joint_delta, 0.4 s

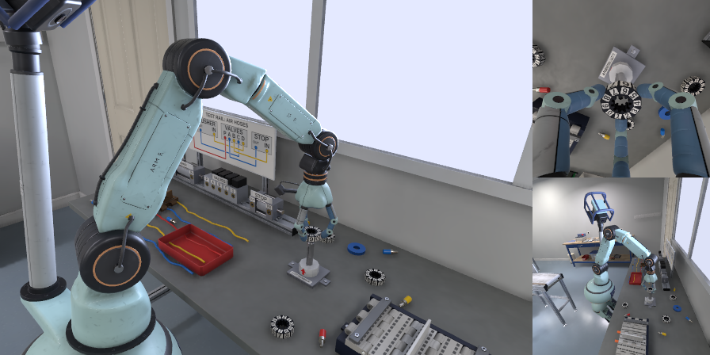R joints 19 17 103 3 52 -19, 436 -152 141, 0 -1 -100, 100 -3 0, 48, tips 0 -31 146, 28 16 146, -29 16 146. Torso joints 262. Base. Camera -276 -576 655, 71 58 -40, 64 -77 2

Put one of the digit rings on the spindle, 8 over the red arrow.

R500521511501468498485t500515495i478490491m522490491 B500500500
